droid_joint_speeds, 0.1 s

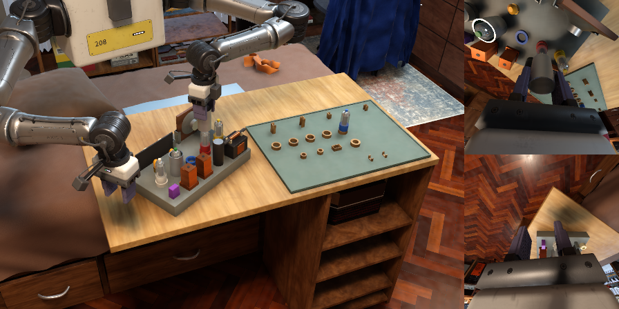R joints 75 40 -75 90 78 -95 108, 579 -236 979, 0 0 -100, -87 -49 0, 42. L joints 83 37 -91 126 82 -89 -58, 391 110 980, 0 0 -100, -54 84 0, 40. Torso joints 345. Base. Camera 1488 -525 1829, -65 43 -62, 55 84 1

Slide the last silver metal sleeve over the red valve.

[0.00, 0.00, 0.00, 0.00, 0.00, 0.00, 0.00, 0.55, -0.11, -0.04, -0.08, -0.07, -0.16, 0.07, -0.01, 0.68, 0.000, 0.000, 0.000, 0.00]
